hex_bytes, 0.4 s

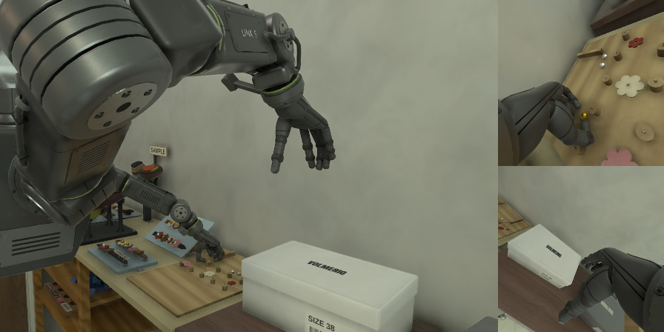R 79 76 614, 0 100 0, 73 0 68, 81, tips 13 -10 103, 18 89 104, 3 90 105, -11 90 102, -24 88 86. L -119 483 1207, 0 100 0, -98 0 -18, 15, tips 14 -19 90, 14 -58 92, 5 -37 62, -8 -33 56, -18 -33 50. Base. Camera 494, 0 13 99, 100 -2 0

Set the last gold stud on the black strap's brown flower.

8008008008008008000008008008008008008008008008008008008008008008008067FB806800800800E0680F7BA7F48108487E78008008008007F27E680C8007F2800800800
